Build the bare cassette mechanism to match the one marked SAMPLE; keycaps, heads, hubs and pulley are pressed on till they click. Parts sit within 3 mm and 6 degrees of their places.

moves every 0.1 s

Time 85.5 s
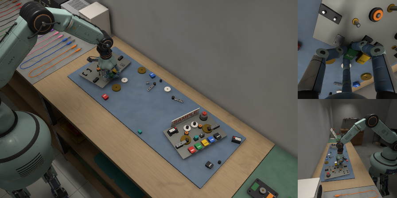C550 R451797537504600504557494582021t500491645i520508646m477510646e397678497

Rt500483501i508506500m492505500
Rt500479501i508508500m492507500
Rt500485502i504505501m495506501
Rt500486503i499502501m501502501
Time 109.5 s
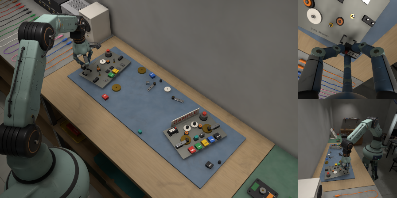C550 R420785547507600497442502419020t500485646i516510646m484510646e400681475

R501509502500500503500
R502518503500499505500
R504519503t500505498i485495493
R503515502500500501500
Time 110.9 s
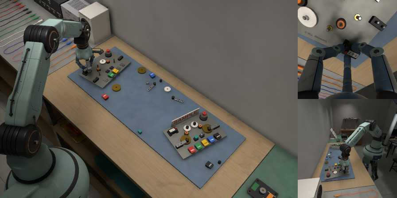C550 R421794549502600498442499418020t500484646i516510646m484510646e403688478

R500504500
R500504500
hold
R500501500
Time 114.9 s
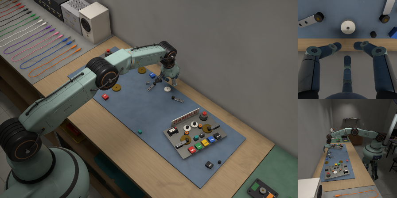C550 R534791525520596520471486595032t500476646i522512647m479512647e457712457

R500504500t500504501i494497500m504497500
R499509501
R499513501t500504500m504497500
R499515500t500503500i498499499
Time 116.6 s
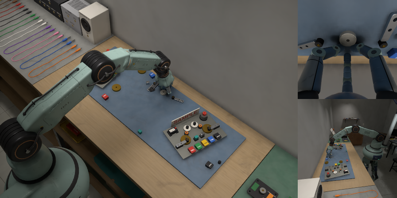C550 R527801519520596520471486595015t500484646i513508646m487508646e455703456

R501497502t500486500i513507500m487507500
R500494500
R499489499500503501500
R498484498500514505500
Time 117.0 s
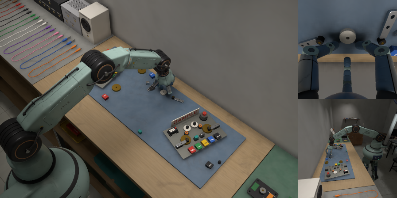C550 R527798519519596520473486595043t500470646i525515646m475514647e455701456

R497482497499525510500
R495487495498534513500
R493495493497539513500
R492501493496541512500
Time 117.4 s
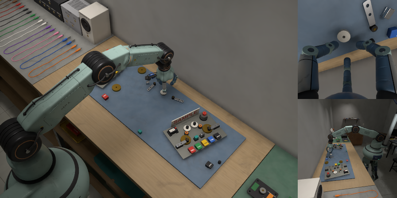C550 R525793517510599510522488597044t500470646i526515646m474515647e456704456

R493506493495540511500
R495509495495534509500
R497511497496526506500
R499508499498514503500
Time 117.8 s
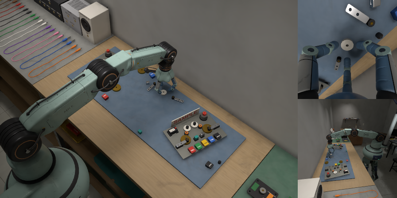C550 R522795514501600501564499577044t500470646i526515646m474515647e458716458

R500502500499504501500
hold
R500500500500500500500
R500501500
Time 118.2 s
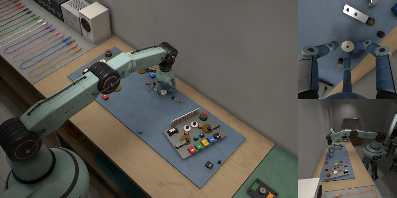C550 R522797514499600499570501571044t500470646i526515646m474515647e458719458

R500502500
R500503500500499500500
R500504501501498500500
R500505501501498500500
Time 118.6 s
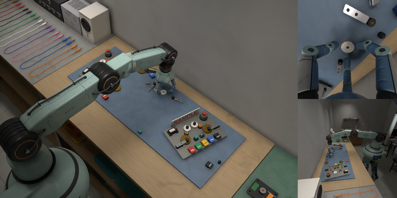C550 R522798514499600500569500572044t500470646i526515646m474515647e459719458

R501505500
R500505500500499499500
R500505500
R500505500
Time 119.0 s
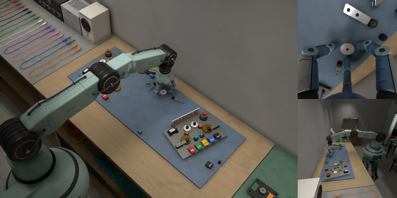C550 R522800514500600500568500573044t500470646i526515646m474515647e458719458

R500506500
R500506500
R500505500
R500500500
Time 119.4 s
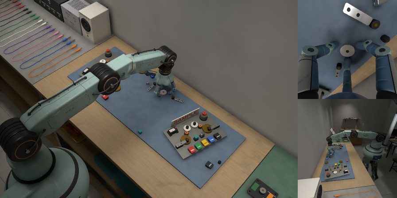C550 R522802514500600500568499573044t500470646i526515646m474515646e459720458

hold
hold
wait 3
Rt500503500i498499500m503499500
Rt500504500i496498500m504498500
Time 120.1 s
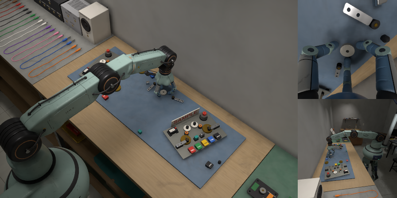C550 R522802514500600500568500573044t500470646i526515646m474515646e459720458

Rt500504500
Rt500504500i496498500m504498500
Rt500504500i496498500m504498500
Rt500504500i496498500m504498500
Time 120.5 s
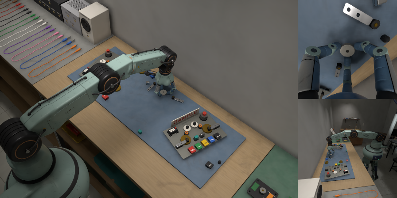C550 R522802514500600500568500573034t500476646i521513646m478512647e459720458

Rt500504500i496498500m504498500
Rt500501499i499499499m502499499
Rt500504498i495497497m506497497
Rt500507497i491494495m510494495
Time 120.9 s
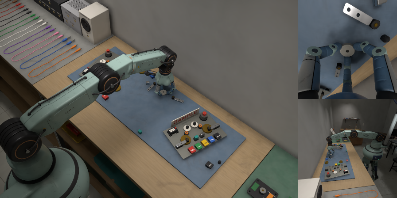C550 R522802514500600500568500573030t500477646i520512646m480512646e459720458

hold
R500493500i491495497
R498485501
R487474506
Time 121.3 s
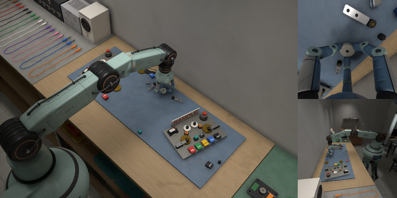C550 R521797515500600500568500573029t500478646i519511646m480511646e458718458

R473466513
R457471521
R444483527500501501500
R437493531499502501500
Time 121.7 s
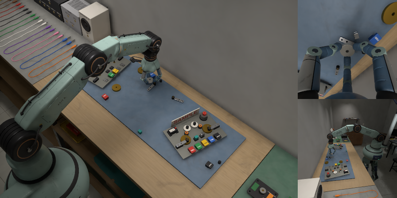C550 R501787524500600501569499573029t500478646i519511646m480511646e447699462

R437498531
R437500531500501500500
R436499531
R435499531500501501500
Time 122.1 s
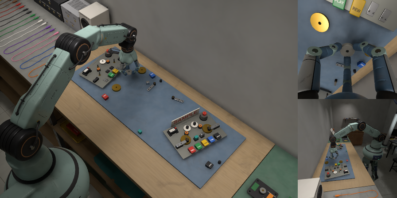C550 R477787536501600500570499572029t500478646i519511646m480511646e432691469

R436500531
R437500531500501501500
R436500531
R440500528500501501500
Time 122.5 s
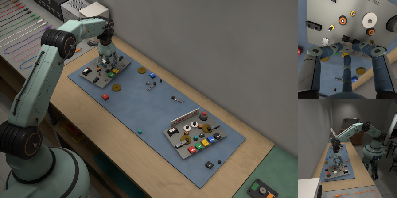C550 R446787551500600500571500571020t500481645i515509644m485508644e418691476

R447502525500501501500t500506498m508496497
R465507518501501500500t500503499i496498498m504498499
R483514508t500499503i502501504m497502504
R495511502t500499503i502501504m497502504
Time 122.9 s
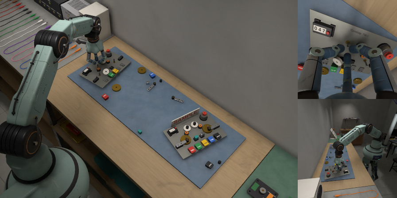C550 R433790557501600500572499570011t500485644i511506643m489506643e410695480

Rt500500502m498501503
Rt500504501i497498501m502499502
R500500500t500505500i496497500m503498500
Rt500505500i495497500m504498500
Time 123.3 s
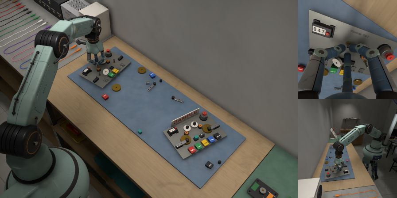C550 R433791557500600500572499570010t500487647i511506647m488507647e410695480

Rt500505500i495497500m505497500
Rt500505500i495497500
Rt500505500i495497500m504497500
R500499500t500497500i504503500m497502500
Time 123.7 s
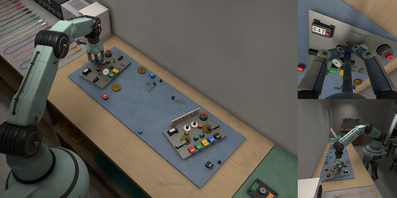C550 R433791557500600501572499570001t500492647i507504648m492505647e410696480

R501494499501496499500t500483500i515509499m486508500
R503489496503490497500t500481500i516509499m485509500
R509487489507479494500t500486500m488507500
R516488482510468490500i507504500
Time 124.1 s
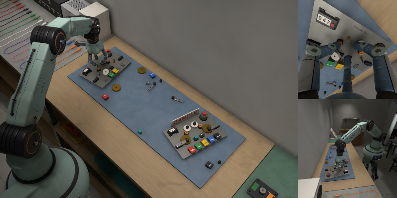C550 R435787555504600506559493580033t500475647i520512647m479512647e409688476

R521491477510463487500
R521496475509463485500
R517501480506472488500
R512502487503483492500
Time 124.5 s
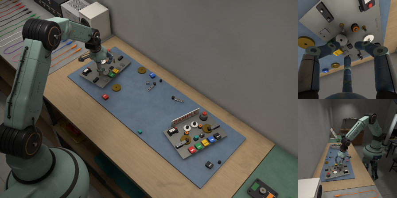C550 R444785545515596525507473596038t500473647i523513647m477513647e409673467

R506502494501492496500
hold
hold
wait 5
R499501500
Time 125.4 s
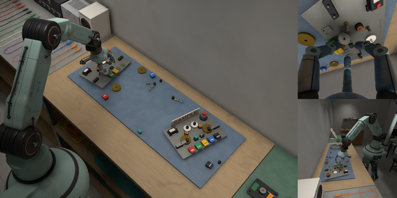C550 R445786545516595527502473596038t500473647i523514647m477513647e409672466

R499502500
R500504500
R500505499501500499500
R500505499
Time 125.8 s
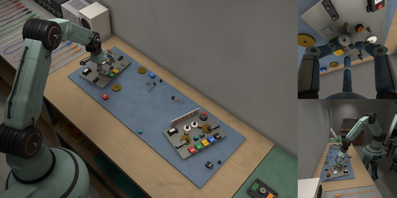C550 R445787545517595527502472596038t500473647i523514647m477513647e409672466

R500505500
R500505500
R500505500500501500500
R500506500
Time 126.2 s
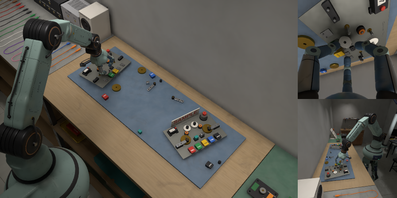C550 R445789544517595527502472596038t500473647i523514647m477513647e409673467

R500506500
R500505500
R500505500
R500505500
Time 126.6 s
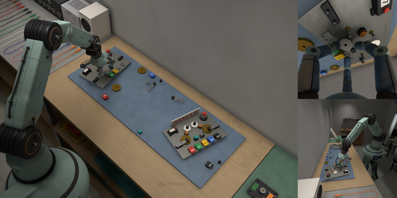C550 R445792544517595527502472596038t500473647i523514647m477513647e410675468

R500505500
R500505500
R500505500
R500506500
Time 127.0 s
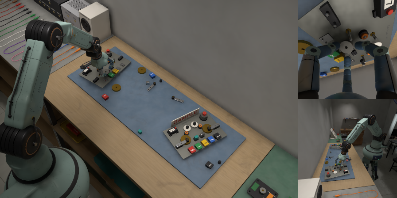C550 R445794544517595527502472596038t500473647i523514647m477513647e410676469

R500506500
R500505500
R500504500
R500503500
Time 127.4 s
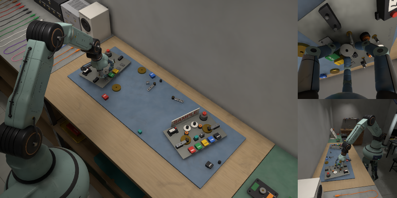C550 R445796544517595527502472596038t500474647i523514647m477513647e410677470

R500500500
Rt500499500
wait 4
Rt500503500i498499500m503498500
Rt500505500i495497500m505497500
Rt500505500
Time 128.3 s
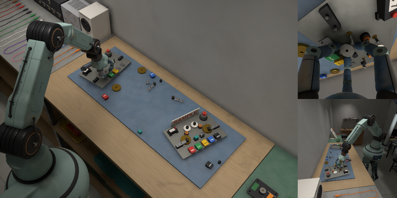C550 R445796544517595527502472596036t500474647i523513647m478513647e410677470

Rt500505500i495497500m505497500
Rt500502499i497499499m503498498
Rt500505497i493496496m507496496
Rt500508496i489494494m511494494
